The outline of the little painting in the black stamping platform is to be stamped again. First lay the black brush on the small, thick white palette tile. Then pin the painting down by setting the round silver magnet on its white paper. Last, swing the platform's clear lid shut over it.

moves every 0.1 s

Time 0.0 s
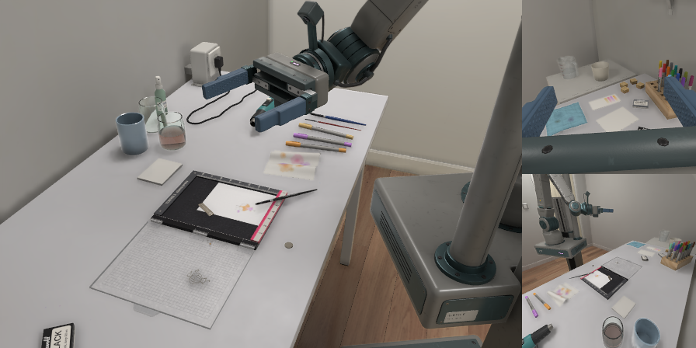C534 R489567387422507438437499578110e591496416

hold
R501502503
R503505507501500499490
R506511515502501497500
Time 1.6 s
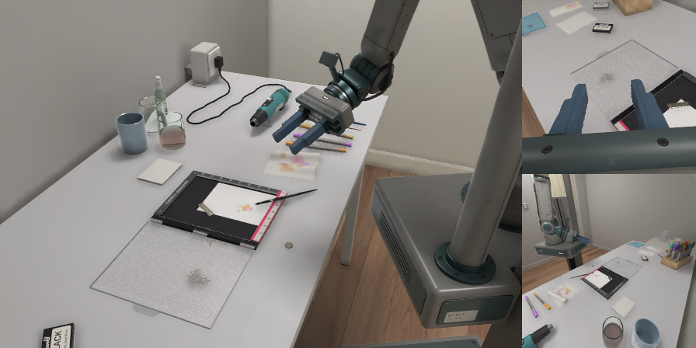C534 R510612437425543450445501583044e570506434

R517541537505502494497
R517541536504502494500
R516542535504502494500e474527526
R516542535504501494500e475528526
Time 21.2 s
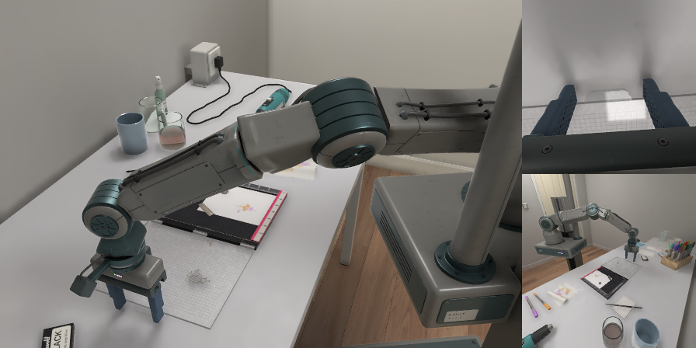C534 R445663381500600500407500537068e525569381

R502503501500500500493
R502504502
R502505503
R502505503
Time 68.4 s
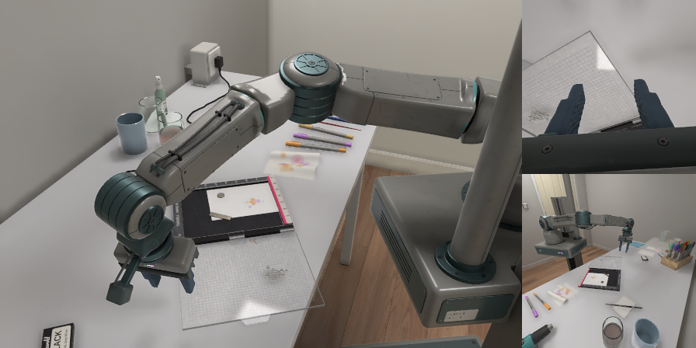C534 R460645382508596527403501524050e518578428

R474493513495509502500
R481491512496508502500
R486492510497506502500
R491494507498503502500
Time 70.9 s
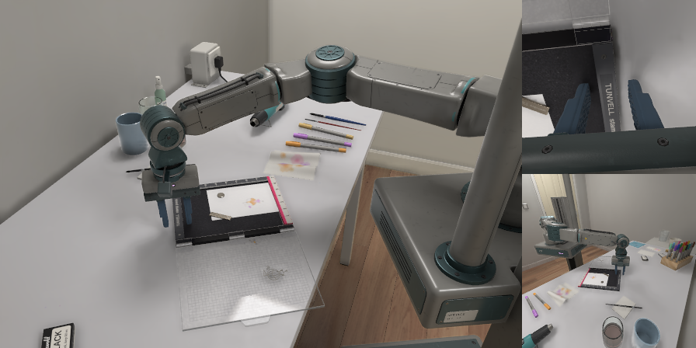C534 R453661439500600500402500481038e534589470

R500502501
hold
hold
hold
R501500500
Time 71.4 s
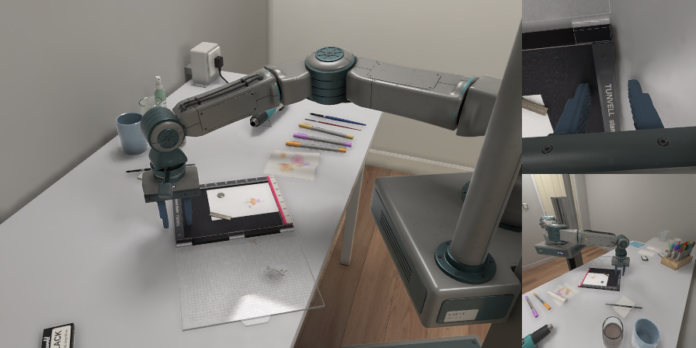C534 R453661439500600500402500481038e534590470

R502502500
R502504500
R501505500
R500506500
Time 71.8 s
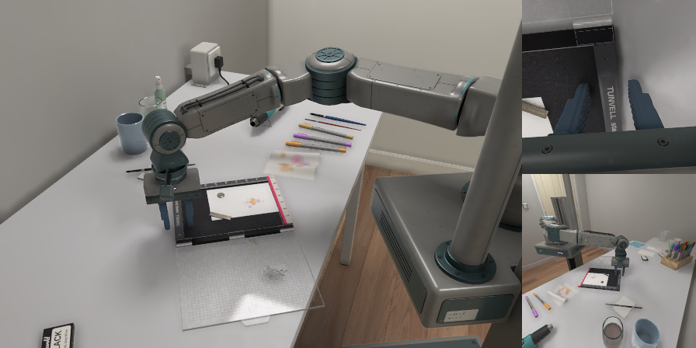C534 R453662439500600500402500481038e534590470

R500500500
hold
hold
hold
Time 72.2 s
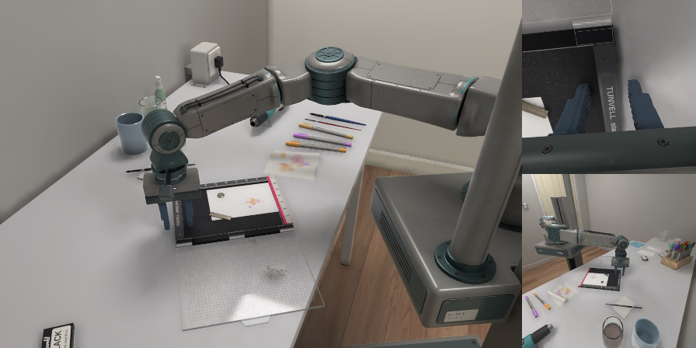C534 R453662439500600500402500481038e534590470

hold
hold
R500500500500500500472
hold
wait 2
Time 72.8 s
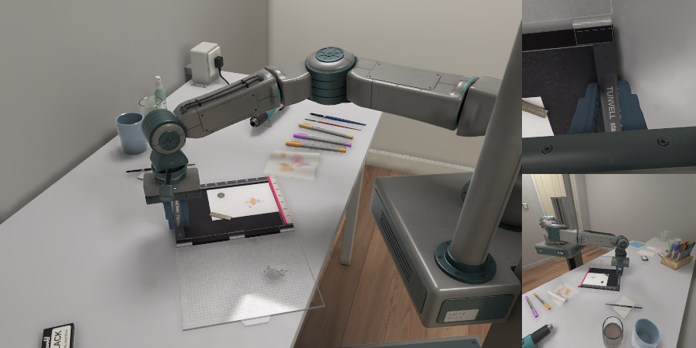C534 R453662439500600500402500480019e534590470

hold
hold
R502500498500499500500
R505500496500498500500
R509500492500496500500
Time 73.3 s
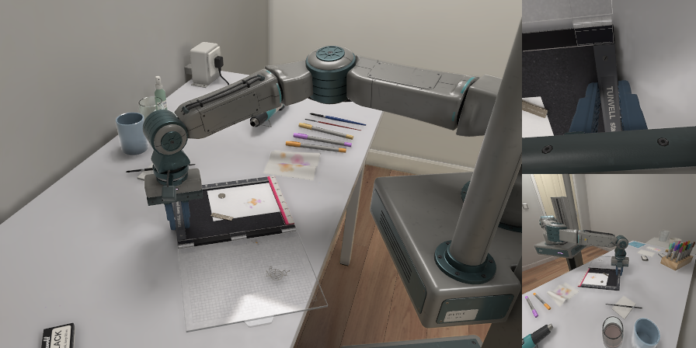C534 R454662438500600500402500478019e535590471

R512500488500493500500
R516500484500491500500
R519500482500490500500
R520499482499490499500e505501507
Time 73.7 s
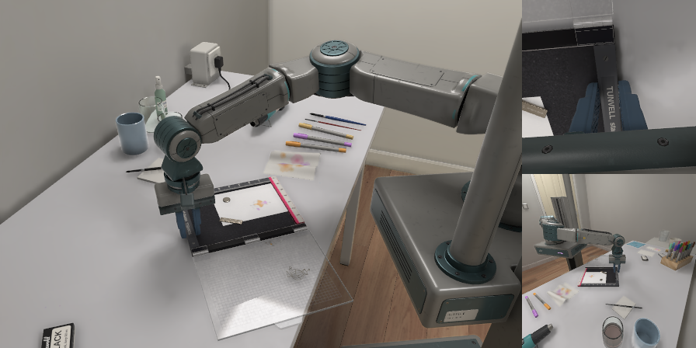C534 R461662431500600501406500465019e537588473

R520499482499490499500
R518499484499490499500
R515499487500492500500
R510499491500495500500
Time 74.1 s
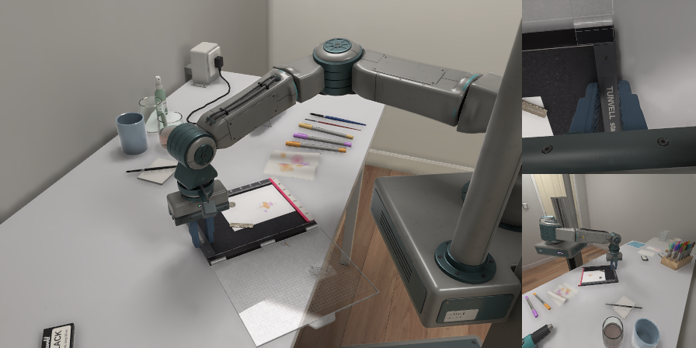C534 R468662425500600500411500453019e539587476

R506499495500497500513
R503499498
hold
hold
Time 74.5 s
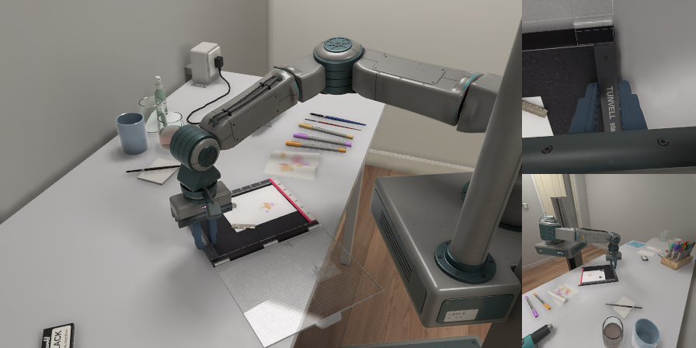C534 R469662424500600500412500452019e539587476

hold
hold
hold
hold
R501498499
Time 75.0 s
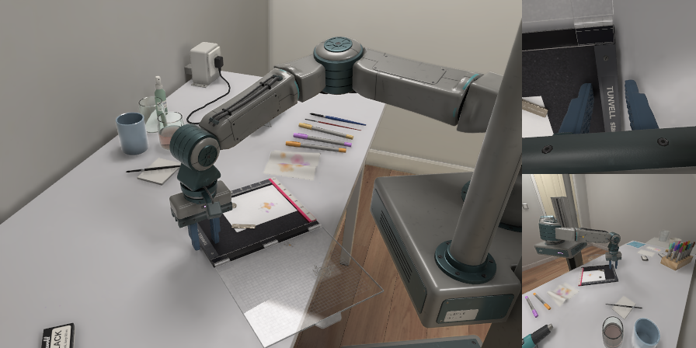C534 R469662424500600500412500452032e539587476

R503495498500500500518
R508491493
R515488487e503494503
R524488478501500500500e503494503
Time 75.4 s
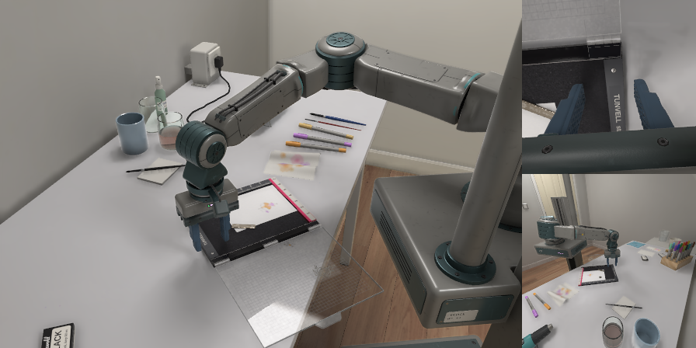C534 R474658420500600501412500452050e540585477

R532489472502500501500
R537492468504500502500
R541496466505500503500e495487492
R542497465506500504500e492488488
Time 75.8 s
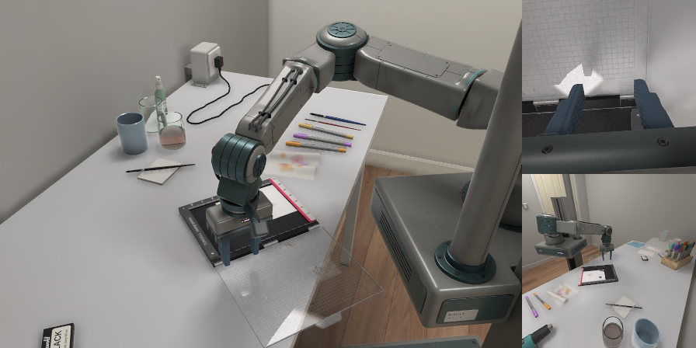C534 R491656406496600507412500452050e539579476

R542498465507500504500e488489483
R542499466508500504500e483489474
R541500466508500504500e480493468
R540501467509500504500
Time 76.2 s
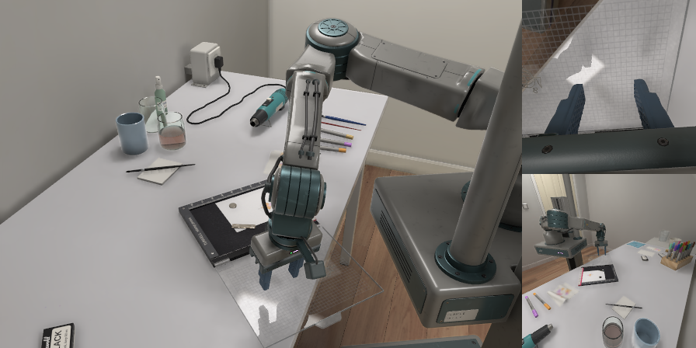C534 R509655391490598519412500452050e533575466

R539504468509500505500
R537506468510500505500
R534507470510500505500e478504445
R526508477507500504500e484509457
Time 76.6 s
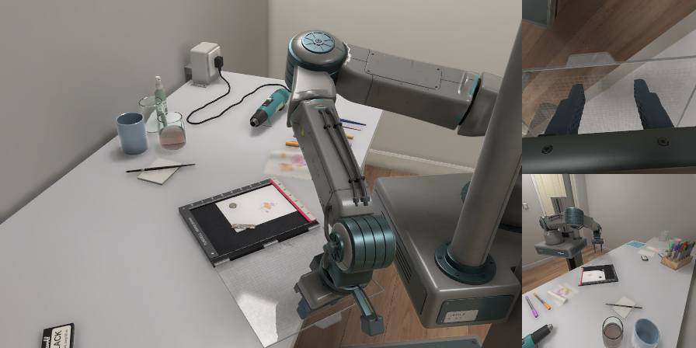C534 R524658378482593532412500452050e523574444

R518509485504500502500
R514510489503500501500e493533483
R512513490503500501500
R509517494
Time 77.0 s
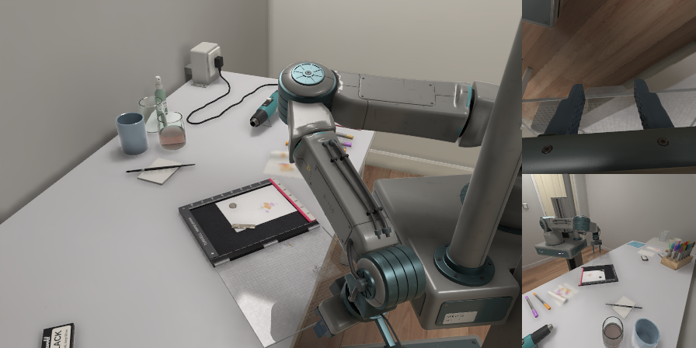C534 R530663374480591537412500452050e519584434

R505519499e502553507
R501519503
R498515506
R498509504e500494501
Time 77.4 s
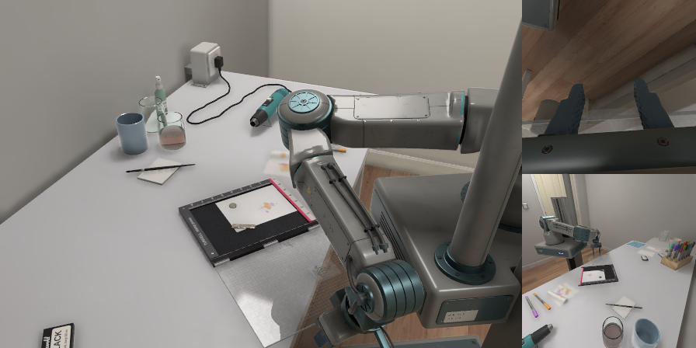C534 R530671375481591537412501452050e520599437

R499505503e499491500
R499502501
hold
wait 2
Re500499499
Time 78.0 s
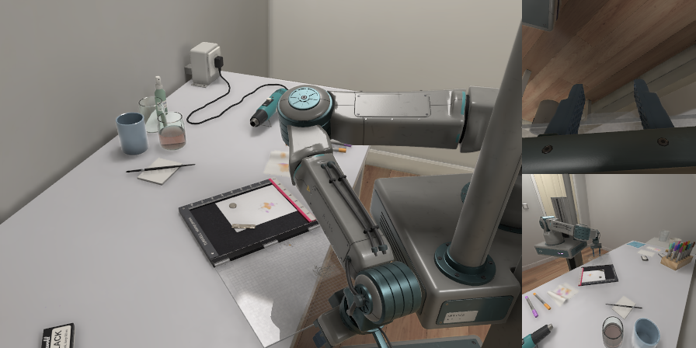C534 R530671376481591537412501452050e520596436

Re500498499
R500501500e501497498
Re501496498
Re501495497
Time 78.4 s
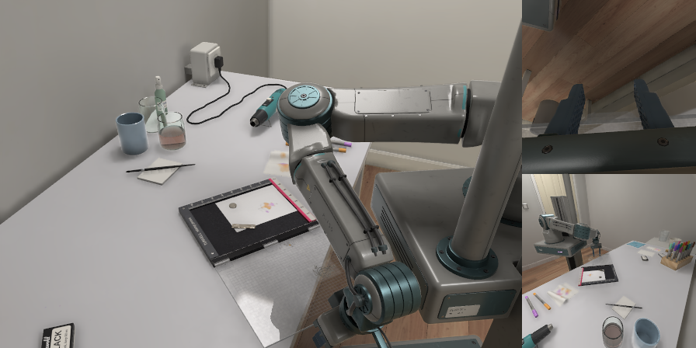C534 R530672375481591537412501452050e520595436

Re501494497
Re501492497
R501500500e501492497
Re501492497
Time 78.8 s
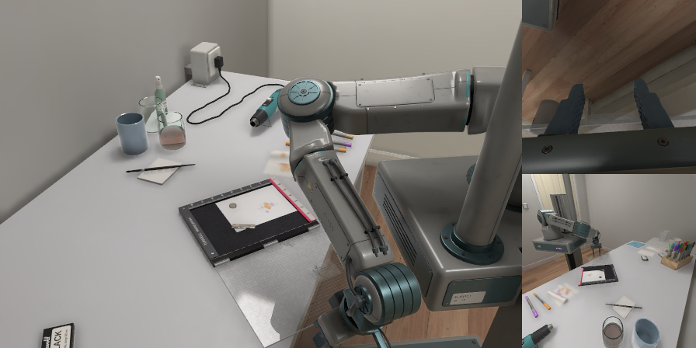C534 R530672375481591537412501452050e520592435

Re501493498
R500499500e501493498
Re501494498
Re501496499
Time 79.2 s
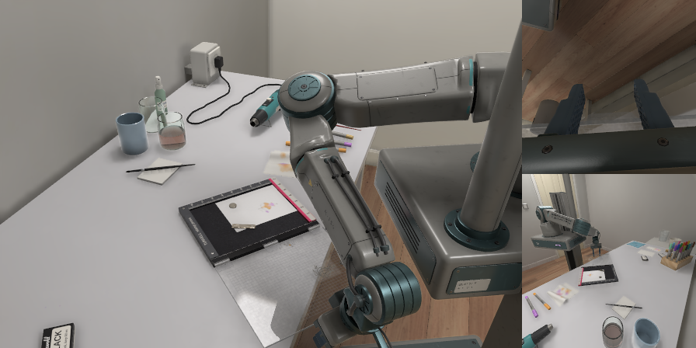C534 R530671375481591537412501452050e520589434

hold
hold
hold
hold
R500499501
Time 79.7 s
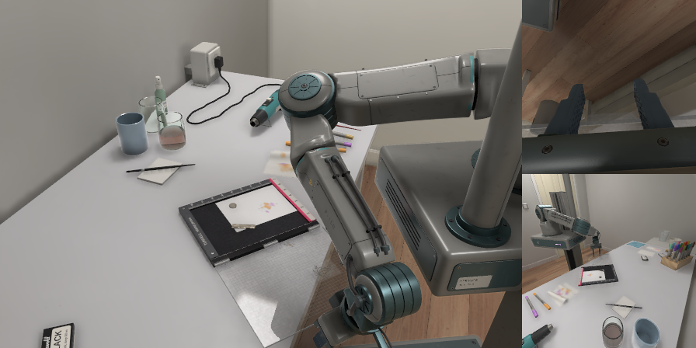C534 R530672375481591537412501452050e520589434

R499499502
R498500504500500501500
R497500506
R497500507
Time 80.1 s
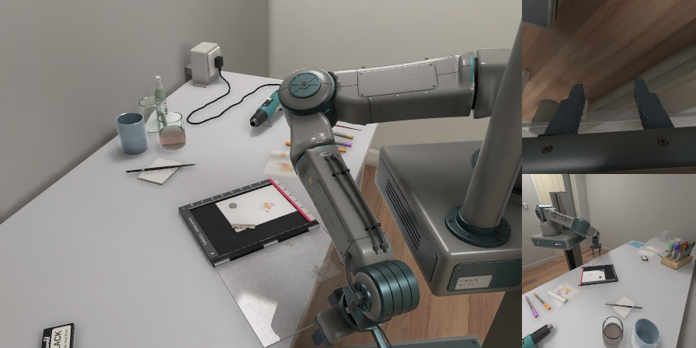C534 R529672377480591537412500452050e521588435

R497499507
R497499506
R497498505501500501500
R498497503
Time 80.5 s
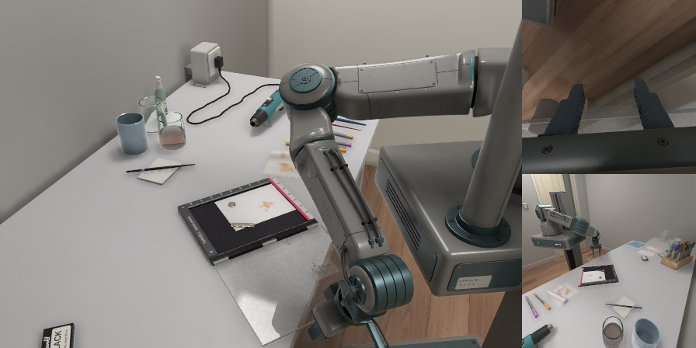C534 R528671380480591537412500452050e521587438

R499495501
R500493501
R500491501
R500490500
